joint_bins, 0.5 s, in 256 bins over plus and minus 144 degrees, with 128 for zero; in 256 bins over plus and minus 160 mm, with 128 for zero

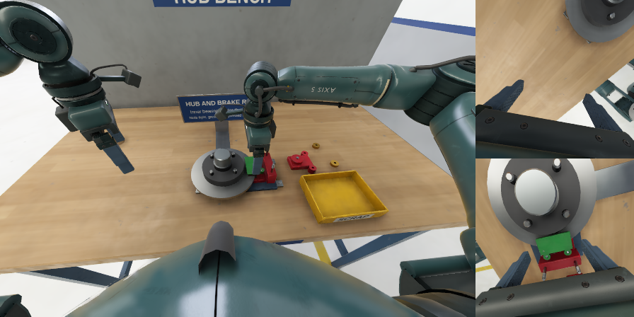R joints 99 30 -95 105 -83 88 -15, 428 -81 84, 1 0 -100, 100 -1 1, 93. L joints 109 56 -90 115 107 -100 0, 391 230 168, 0 0 -100, -87 -50 0, 110. Torso joints 343. Base. Head -5 46. Camera 110 -7 412, 69 -6 -72, -9 -100 0

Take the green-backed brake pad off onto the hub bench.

127 128 128 128 127 128 128 217 128 128 128 128 128 128 128 255 128 128 128 128 128 128
